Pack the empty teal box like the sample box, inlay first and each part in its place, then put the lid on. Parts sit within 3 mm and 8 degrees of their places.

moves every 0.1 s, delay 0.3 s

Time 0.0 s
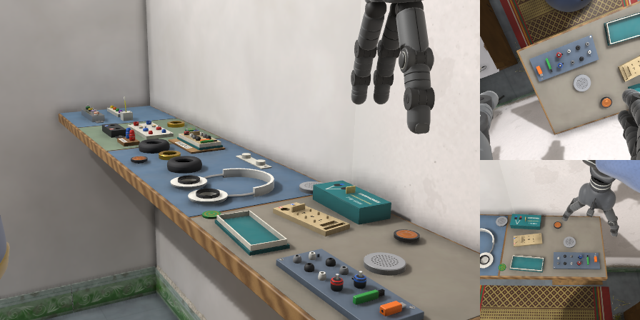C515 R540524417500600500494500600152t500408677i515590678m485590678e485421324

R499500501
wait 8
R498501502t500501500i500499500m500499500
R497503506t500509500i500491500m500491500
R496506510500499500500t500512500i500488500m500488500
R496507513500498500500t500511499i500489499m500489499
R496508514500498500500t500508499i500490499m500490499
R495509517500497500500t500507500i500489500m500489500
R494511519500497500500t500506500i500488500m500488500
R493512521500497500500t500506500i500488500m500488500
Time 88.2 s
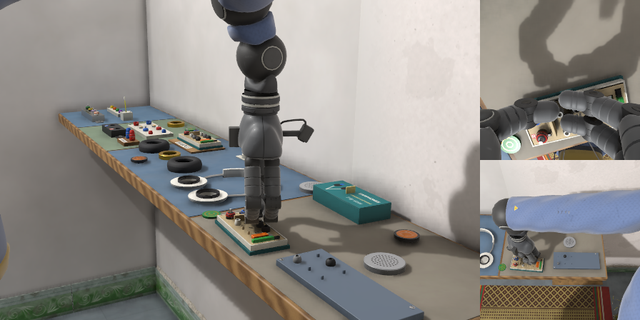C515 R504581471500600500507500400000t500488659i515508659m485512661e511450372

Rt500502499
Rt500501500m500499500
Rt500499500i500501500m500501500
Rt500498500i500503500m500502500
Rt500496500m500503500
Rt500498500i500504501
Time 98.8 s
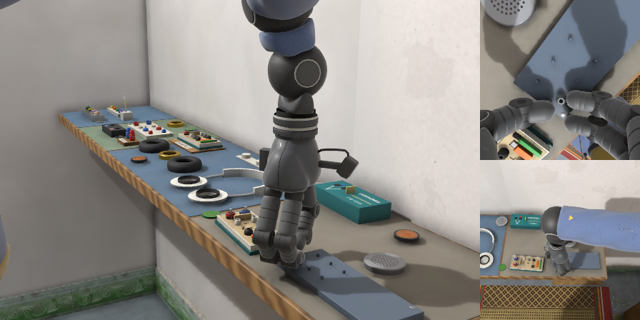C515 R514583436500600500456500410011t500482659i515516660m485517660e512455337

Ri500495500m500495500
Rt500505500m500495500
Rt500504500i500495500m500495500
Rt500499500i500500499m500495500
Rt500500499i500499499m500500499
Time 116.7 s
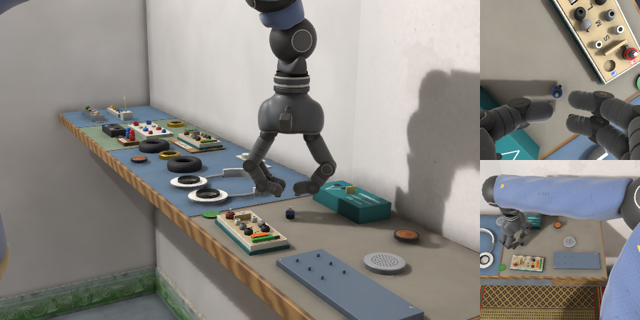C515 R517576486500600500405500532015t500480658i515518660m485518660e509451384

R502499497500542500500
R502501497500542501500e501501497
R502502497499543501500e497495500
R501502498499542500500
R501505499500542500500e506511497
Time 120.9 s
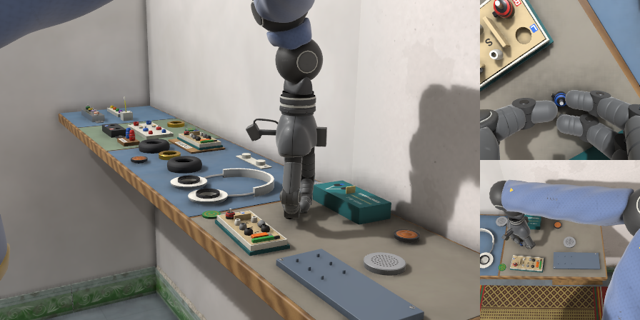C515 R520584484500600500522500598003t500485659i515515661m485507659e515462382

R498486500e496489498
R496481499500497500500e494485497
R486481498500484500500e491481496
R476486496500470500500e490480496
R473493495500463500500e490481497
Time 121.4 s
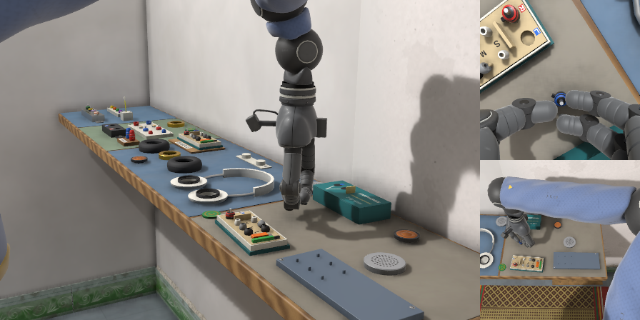C515 R519579484500600500522500598003t500485659i515515661m485507659e514459381

R473498495500461500500e491483499
R473503495500461500500e492486500
R473505495500462500500e493488501
R479511496500470500500e497495503
R487515498500482500500e501502504
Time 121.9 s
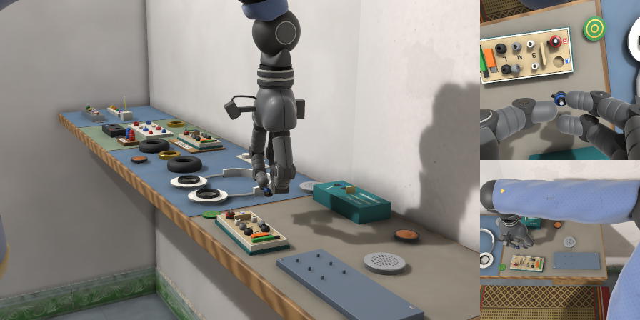C515 R509573482500600500471500596003t500485659i515515661m485507659e509448380

R494512500500491501500
hold
hold
hold
R499501500
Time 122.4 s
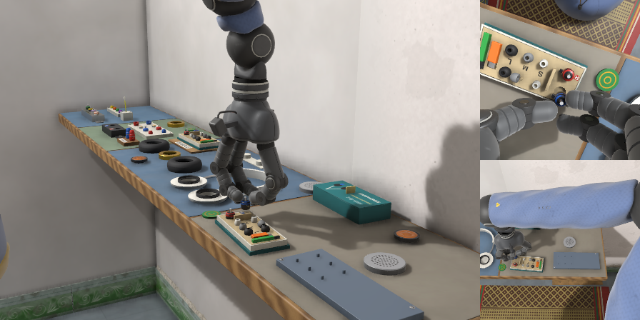C515 R500578480500600500432500573003t500485659i515515661m485507659e507446381

R499503499500499500500
R499505499
R499506500
R499506500
R499506500
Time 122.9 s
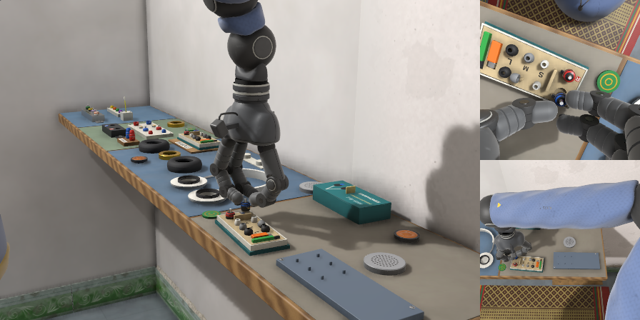C515 R500578480500600500431500572003t500485659i515515661m485507659e508447381

R499506501
R499504501
hold
hold
Rt500502499i500496498
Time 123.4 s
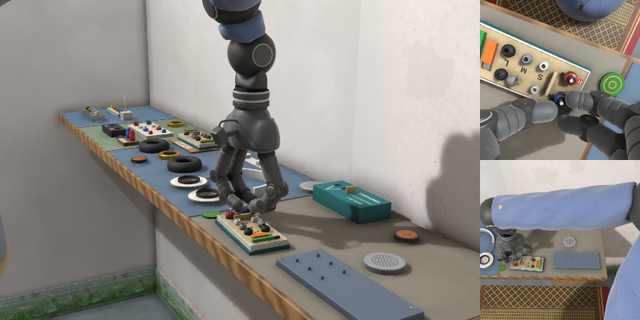C515 R500581480500600500431500572003t500485659i515515661m485507659e509448381

Rt500501500i500499500
Rt500498500i500502500m500502500
Rt500497500i500503500m500503500
Rt500495500i500505500m500506500
Rt500497500i500501500m500508501
hold
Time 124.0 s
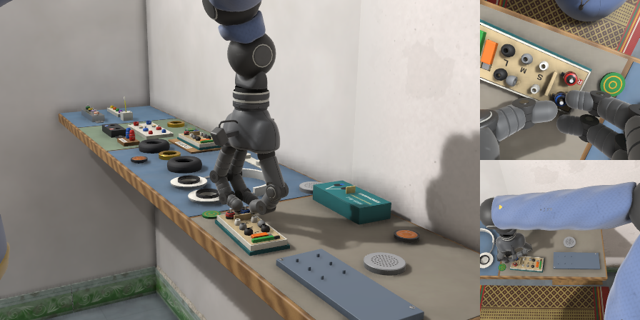C515 R500581480500600500431500572004t500485659i515516661m485508659e509449381

Ri500498499
R500495499499498500500
R500486498499495501500m500501500
R502482494499488503500t500502500i500498500m500500501
R504486488497476505500e491484495
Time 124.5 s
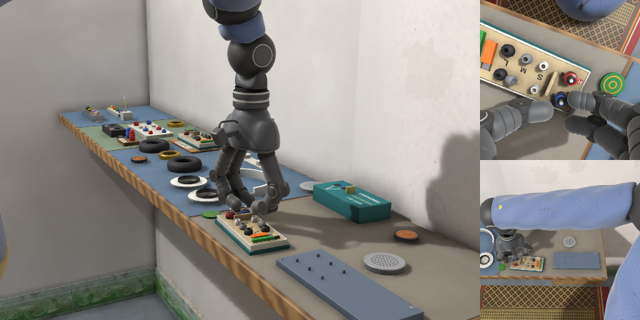C515 R500581480500600500431500572013t500481659i515517660m485516660e509449381

R505493486495468507500m500499500e488483504
R504498487494465508500e486484514
R504500488493464507500e484483523
R504500488492464506500e480481531
R504501488491465504500e475480537
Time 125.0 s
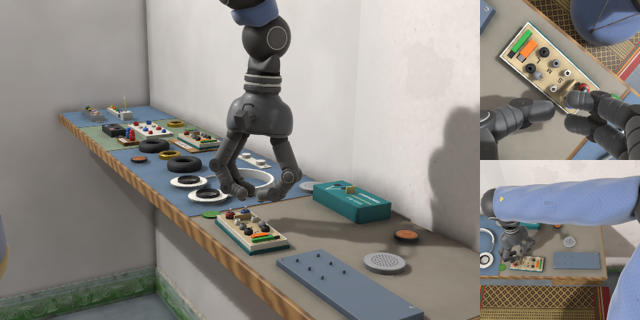C515 R502574475492599494409495541010t500483659i515516660m485516660e505442380

R503502488491465503500e471480540
R503502487491466502500e470480539
R503503486492469501500e475485532
R503503488494478500500e486494520
R502502494497490500500e496499508
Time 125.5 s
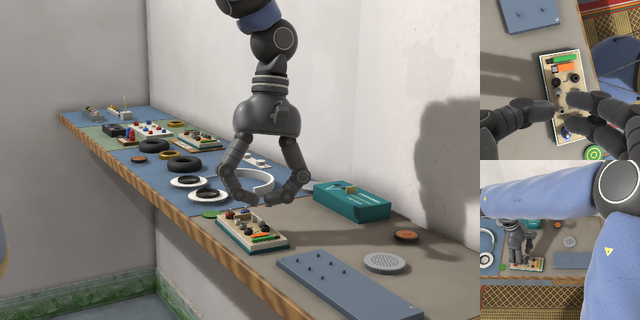C515 R504574467493596474403487479010t500483659i515515660m485516660e493432395

R500501498499497500500e499501503
Re500501502
hold
R499504500
R499511500
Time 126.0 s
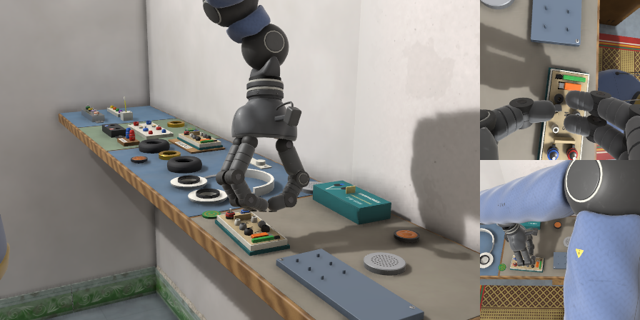C515 R506575463500594466412484455010t500483659i515515660m485516660e487428404

R499514500
R499513500500500499500
R499509500
hold
hold
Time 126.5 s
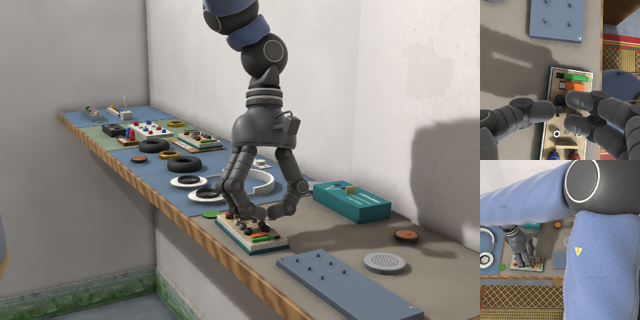C515 R506579463500594466412484456010t500483659i515515660m485516660e488431405

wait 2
Rt500505500i500495500m500495500
hold
Ri500495500m500495500
Rt500499500i500495500m500500499
Rt500501498i500499499m500498499
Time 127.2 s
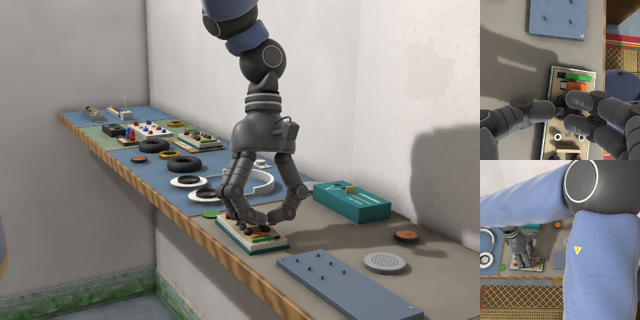C515 R506581463501594466412485456008t500484659i515515660m485515660e489432405

Rt500503497i500499498m500497498
Rt500504498i500499499
Rm500496499
Rm500496498
hold
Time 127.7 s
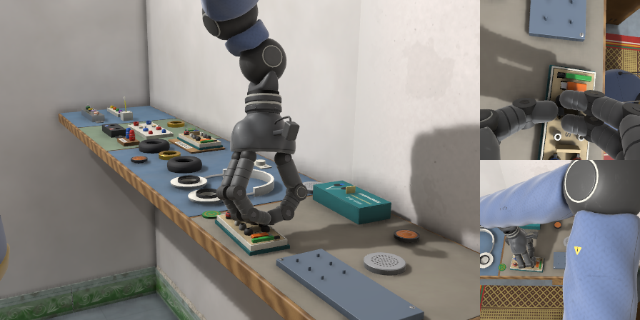C515 R506581463501594466412485456002t500486658i515509659m485513660e489432405

Rm500495498
R499500500
R499499500
R499497500
R499496500
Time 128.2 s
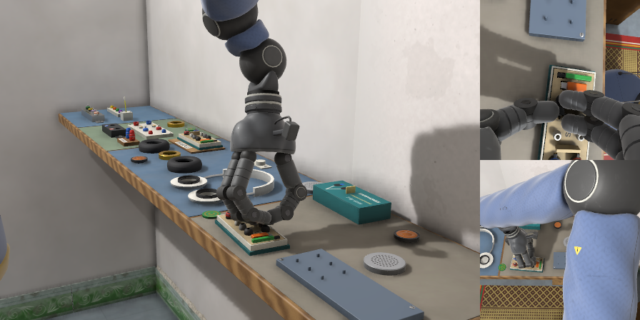C515 R506581463501594466412485456000t500487658i515508659m485513661e489432405

R499494500
R499493500
R502490502500503500500
R505488504500510500500
R510489507499519500500
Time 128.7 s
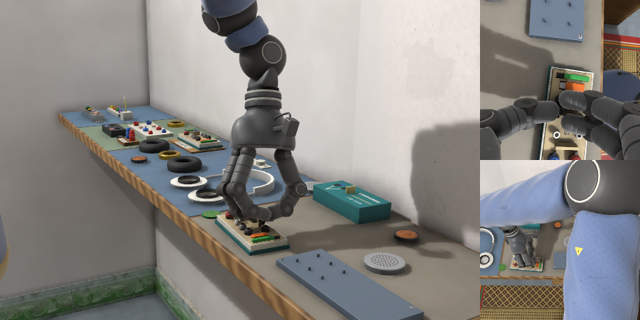C515 R506579463501594466412485455000t500487658i515508659m485512661e489431405

R513495510499529500500
R514499511500535500500m500495497e522522491
R513500509500537500500e525524484
R512500508500538500500e527526479
R510502508500537500500e527528475
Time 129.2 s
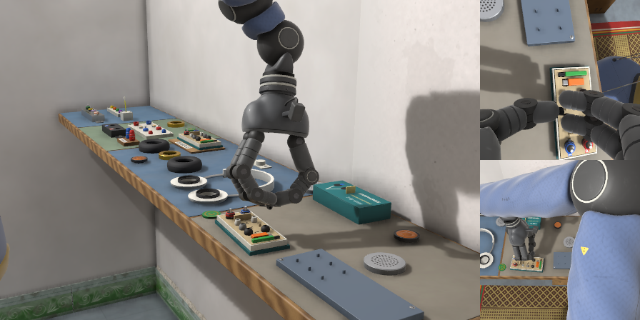C515 R509573466492594466403485480000t500487658i515508659m485512661e492433403

R510503507500537500500e527530471
R511504507500537500500e528533467
R510507507500537500500e528535464
R508512506500537500500e527538460
R506516504500532500500e523537464
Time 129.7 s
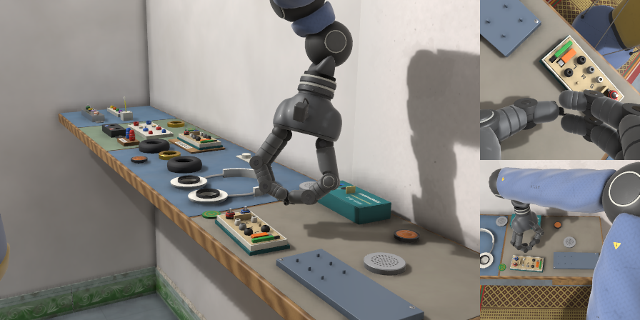C515 R515574471473594479413485546000t500487658i515508659m485512661e505447391

R502519501501522500500t500502500m500494497e517531473
R499516501501511500500
R498509501501504500500
R500502500500501500500
R499501500
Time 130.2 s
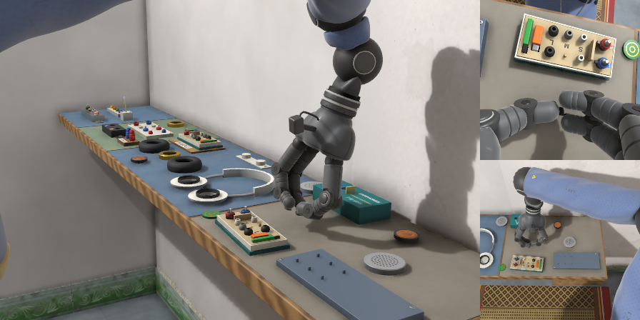C515 R519580473466594497452485587000t500487659i515508659m485512661e518465374

hold
hold
hold
R500502500
R500504500
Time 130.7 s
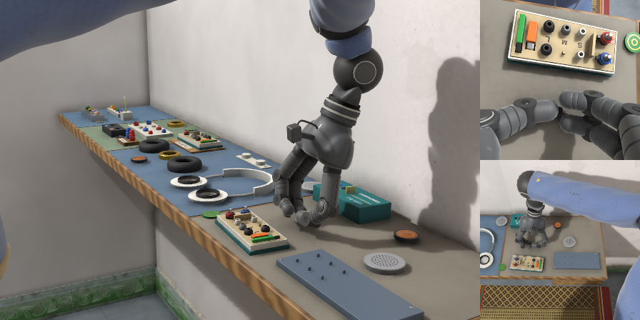C515 R519583473466594499456485588001t500486660i515508659m485511660e519468372

R499505501
R499505501
hold
hold
hold
Rt500502499m500498499
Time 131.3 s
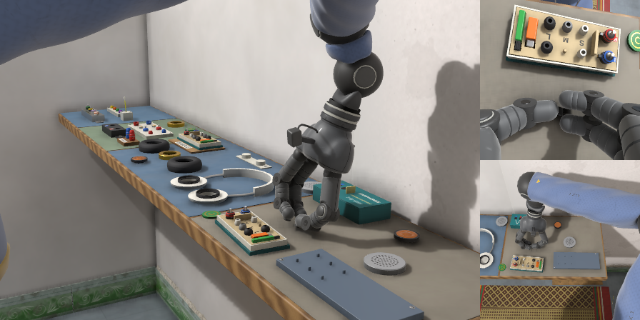C515 R519584473465594499455485588001t500486660i515508659m485511660e519469373

Rt500500501m500499500
Rt500498500i500502500m500502500
Rt500497500i500503500m500503500
Rt500495499i500505500m500505500
Rt500497499i500506500
Ri500505501
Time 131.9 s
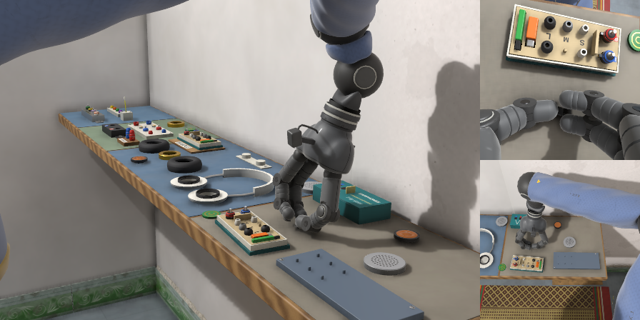C515 R519584473466594499455485588002t500485660i515509659m485512660e519469373

Rt500500499
R499500500
R499498500
R499494501500500495500t500494499i500507500m500507499
R498490502501499488500t500494500m500507500
R497489503501498481500i500506500
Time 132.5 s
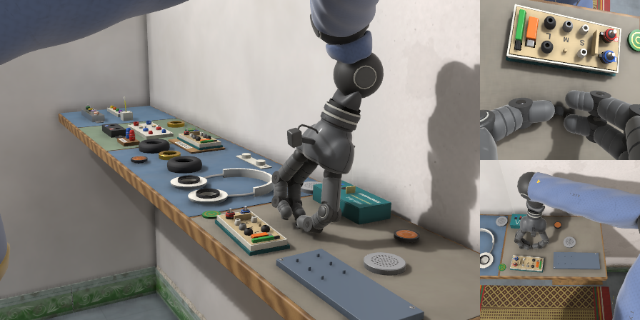C515 R519584473466594499455485588011t500482659i515515660m485516660e519469373

R498491506501498475500m500502500e486469504
R499494506501499478500
R499497504
R500500501500500497500
hold
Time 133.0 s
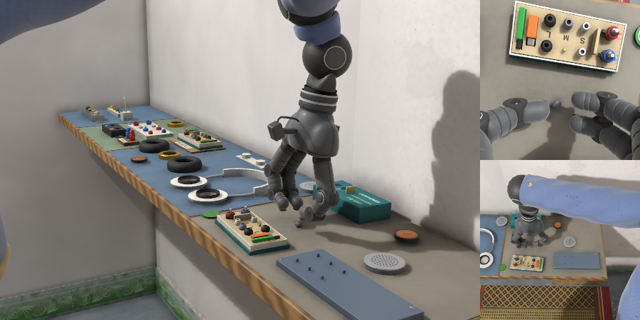C515 R519580474490599500451495587023t500476659i515522660m485522660e515459372

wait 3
R499501500
hold
R499501500
R499501500
hold
R499501501500502500500
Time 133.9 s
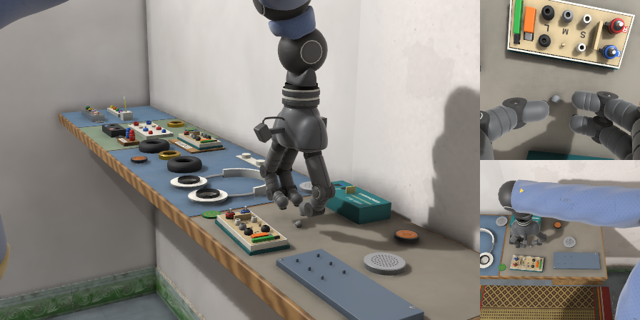C515 R520580475500600500451500587024t500476659i515522660m485522660e514456373

R498503506500513500500
R496505510500523500500
R496508509500521500500
R497508506500514500500e502507507
R498506503499507500500e500502505
hold
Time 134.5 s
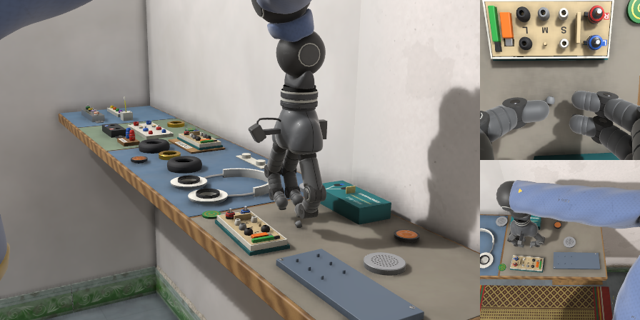C515 R519581478500600500470500596024t500476659i515522660m485522660e515459374

hold
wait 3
R499502501
R499503501
R500503500
R500503500
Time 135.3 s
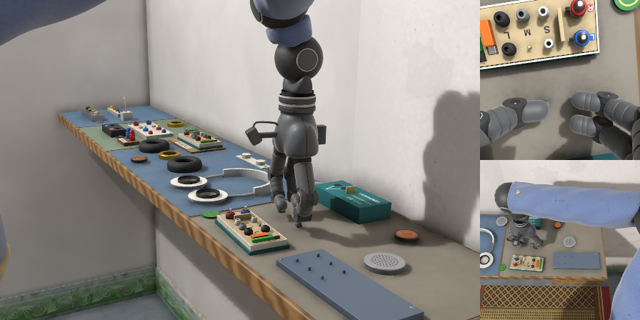C515 R519583478500600500479500598024t500476659i515522660m485522660e516461376

hold
R499503501
R499500500
hold
hold
